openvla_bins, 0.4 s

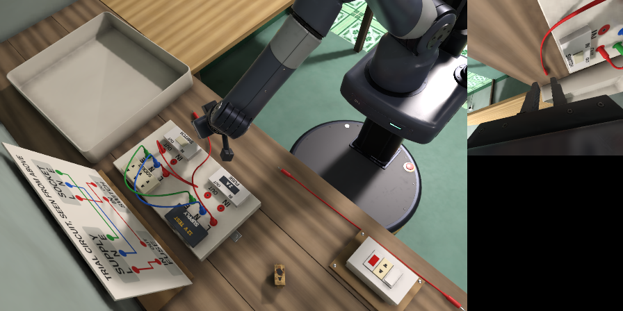R -68 -91 940, -29 -6 96, -85 47 -23, 23. Camera 853, -6 -51 -86

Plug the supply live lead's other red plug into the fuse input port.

124 124 139 132 127 127 54
